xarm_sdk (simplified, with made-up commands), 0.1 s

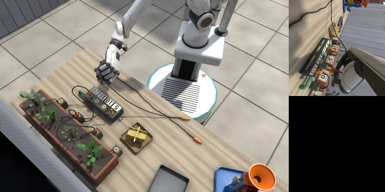R 573 -457 159, 60 -64 -48, 73 69 -1, 0, tips 24 51 154, 26 79 156, 10 64 89, -14 61 79, -31 59 72. Base. Camera 1199 -40 1086, -53 -13 -83, -26 96 1
arm.set_servo_cartesian([572.8, -456.9, 158.9, -178.8, 61.1, 134.4])
arm.set_gripper_position(0)
arm.move_thumb(24.5, 50.6, 154.5)
arm.move_index(26.0, 79.4, 156.1)
arm.move_middle(9.5, 63.9, 89.2)
arm.move_ring(-14.0, 60.5, 79.4)
arm.move_little(-31.1, 59.2, 71.9)
base.move(0.0, 0.0, 0.0)

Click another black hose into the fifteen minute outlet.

arm.set_servo_cartesian([612.9, -456.6, 138.8, -186.9, 60.5, 120.1])
arm.move_thumb(27.9, 77.6, 139.5)
arm.move_index(31.5, 54.4, 140.2)
arm.move_middle(9.5, 63.5, 89.4)
arm.move_ring(-14.5, 60.7, 79.3)
arm.move_little(-30.4, 59.0, 72.6)
base.move(-0.1, -0.1, 0.0)
